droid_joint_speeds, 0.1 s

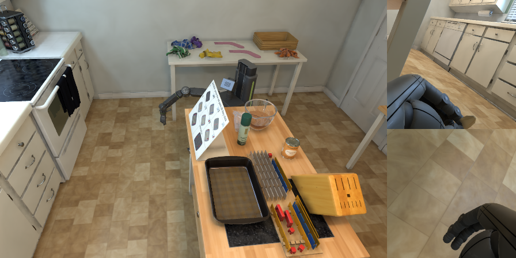R joints 94 42 -127 54 -60 62 124, 570 -394 247, -27 -44 -85, 43 74 -52, 30, tips 13 18 105, 20 60 105, 5 61 105, -8 34 55, -18 33 50. L joints 24 37 -58 111 138 66 -25, 558 129 285, 83 -46 -32, -54 -82 -20, 0, tips 13 -34 103, 20 -42 105, 6 -43 104, -9 -36 47, -18 -36 43. Torso joints 99. Base. Camera 1333 1552 1894, -38 -66 -64, -88 48 3

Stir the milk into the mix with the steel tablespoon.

[0.00, 0.00, 0.00, 0.00, 0.00, 0.00, 0.00, 0.63, 0.000, 0.000, 0.000, 0.000, 0.000, 0.000, 0.000, 0.000, 0.000, 0.000, 0.000, 0.000, 0.000, 0.000, 0.000, -0.07, 0.03, 0.22, 0.22, 0.14, -0.08, 0.35, 1.00, 0.000, 0.000, 0.000, 0.000, 0.000, 0.000, 0.000, 0.000, 0.000, 0.000, 0.000, 0.000, 0.000, 0.000, 0.000, 0.000, 0.000, 0.000, 0.00]
